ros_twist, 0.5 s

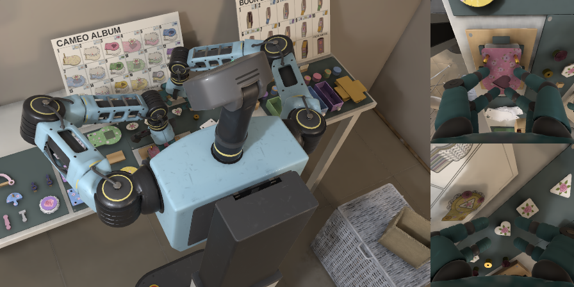R 531 -130 30, 6 -6 -100, -66 -75 0, 33, tips 19 -25 109, 19 25 110, -19 25 109, -19 -25 109. L 362 -9 54, -1 -20 -98, 100 -2 -1, 37, tips 19 26 131, 19 -28 131, -19 -11 127, -19 11 127. Base. Camera -371 351 1204, 48 -36 -80, -46 -88 12

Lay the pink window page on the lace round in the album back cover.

right_twist: {linear: {x: 0.000, y: 0.000, z: 0.000}, angular: {x: 0.00, y: 0.00, z: 0.00}}
right_gripper: {position: 0.033}
right_thumb: {thumb_x: 0.000, thumb_y: 0.000, thumb_z: 0.000}
right_index: {index_x: 0.000, index_y: 0.000, index_z: 0.000}
right_middle: {middle_x: 0.000, middle_y: 0.000, middle_z: 0.000}
right_ring: {ring_x: 0.000, ring_y: 0.000, ring_z: 0.000}
left_twist: {linear: {x: 0.001, y: -0.002, z: -0.018}, angular: {x: 0.00, y: 0.00, z: 0.00}}
left_gripper: {position: 0.022}
left_thumb: {thumb_x: 0.000, thumb_y: 0.000, thumb_z: 0.000}
left_index: {index_x: 0.000, index_y: 0.000, index_z: 0.000}
left_middle: {middle_x: 0.000, middle_y: 0.000, middle_z: 0.000}
left_ring: {ring_x: 0.000, ring_y: 0.000, ring_z: 0.000}
cmd_vel: {linear: {x: 0.000, y: 0.000}, angular: {z: 0.000}}
